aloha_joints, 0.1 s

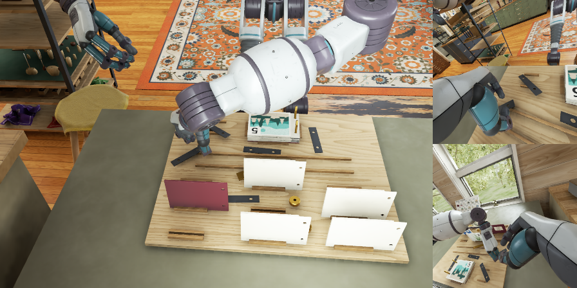R joints 153 94 -120 118 -67 41 -146, 618 -365 266, -2 75 -67, 100 -3 -6, 16, tips 21 40 153, 30 76 154, 6 77 155. L joints 111 3 -91 61 118 -82 -81, 704 -202 42, -5 9 -100, 73 68 3, 13, tips 24 -35 134, 26 -82 135, 9 -55 93. Torso joints 369. Base. Camera 1431 -30 772, -71 -11 -70, -11 99 -5
[1.939, 0.048, -1.588, 1.060, 2.052, -1.435, -1.418, 0.11, 0.024, -0.035, 0.134, 0.026, -0.082, 0.135, 0.009, -0.055, 0.093, 2.662, 1.645, -2.088, 2.067, -1.162, 0.719, -2.549, 0.14, 0.021, 0.040, 0.153, 0.030, 0.076, 0.154, 0.006, 0.077, 0.155, 0.369, 0.000, 0.000, 0.000]

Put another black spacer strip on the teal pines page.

[1.940, -0.009, -1.596, 0.982, 2.048, -1.459, -1.467, 0.11, 0.025, -0.034, 0.134, 0.026, -0.082, 0.135, 0.009, -0.054, 0.093, 2.632, 1.672, -2.051, 2.037, -1.049, 0.712, -2.695, 0.14, 0.021, 0.039, 0.153, 0.030, 0.076, 0.154, 0.006, 0.077, 0.155, 0.370, 0.000, 0.000, 0.000]
